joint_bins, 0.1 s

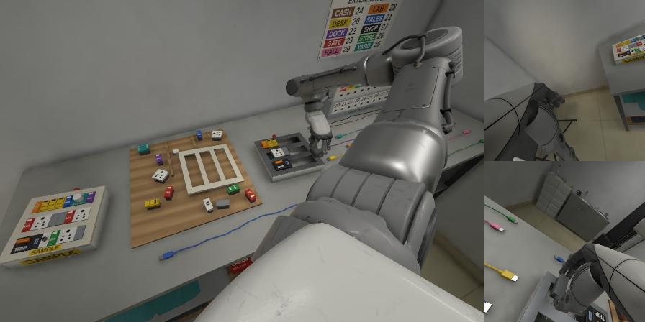R joints -22 99 -9 89 117 -93 -158, 233 -710 100, 0 0 -100, -81 59 0, 41, tips 14 22 134, 25 79 136, 7 79 135, -11 46 60. L joints 35 137 -59 133 103 -20 18, 406 561 310, 0 0 -100, -100 0 0, 104, tips 9 10 133, 25 -112 135, 6 -113 135, -11 -113 131. Torso joints 782. Base. Head -52 46. Camera 101 -65 642, 42 -55 -72, -79 -61 0

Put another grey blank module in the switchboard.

128 128 128 128 128 128 128 63 128 128 128 128 128 128 128 128 128 128 128 128 128 128 128 128 128 128 128 255 128 128 128 128 128 128 128 128 128 128 128 128 128 128 128 128 128 128
